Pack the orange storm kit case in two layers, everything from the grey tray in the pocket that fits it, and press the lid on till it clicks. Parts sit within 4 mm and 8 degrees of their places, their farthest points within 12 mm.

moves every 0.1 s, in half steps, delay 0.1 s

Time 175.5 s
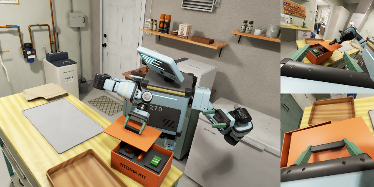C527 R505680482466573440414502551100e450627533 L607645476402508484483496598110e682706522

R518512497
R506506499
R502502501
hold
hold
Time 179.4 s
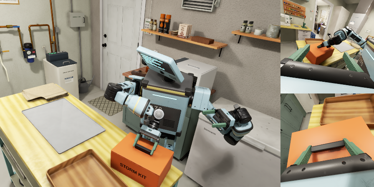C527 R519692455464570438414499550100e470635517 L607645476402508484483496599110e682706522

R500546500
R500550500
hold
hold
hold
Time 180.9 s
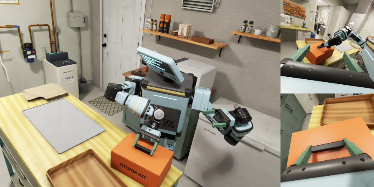C527 R519692455463569437414499550100e470635517 L607645476402508484483496599110e682705521

hold
R500494500504500498510
hold
R500504503504500498500
hold
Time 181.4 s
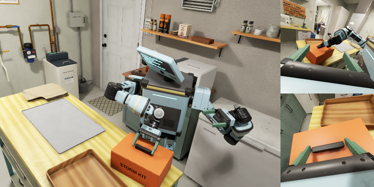C527 R519690455463569438414500550110e470634518 L607645476402508484483496599110e682705522

R500500500
R500476500
R500446503
R501420511
R499408523
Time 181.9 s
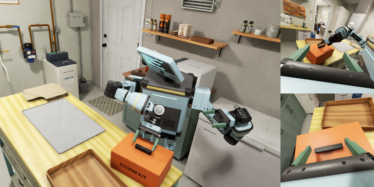C527 R519683455464570438414500550110e469632519 L607645476402508484483496599110e682706522

R492418545e485450531
R488440562
R489462561
R491478549
R493488531
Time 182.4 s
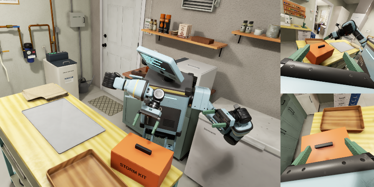C527 R517665469464570438414500550110e465621526 L607645476402508484483496599110e682706522

R497494516
R499498507
hold
hold
hold
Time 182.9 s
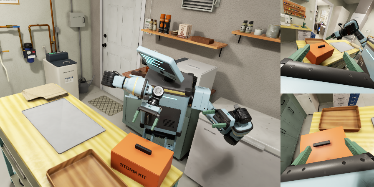C527 R516664472464570438414500550110e463619528 L607645476402508484483496599110e682706522

R500500500
hold
hold
hold
hold
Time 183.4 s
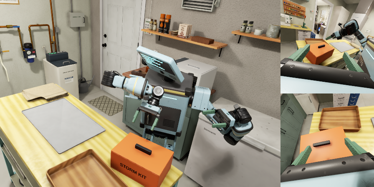C527 R516664472464570438414500550110e463619528 L607645476402508484483496599110e682706522

done
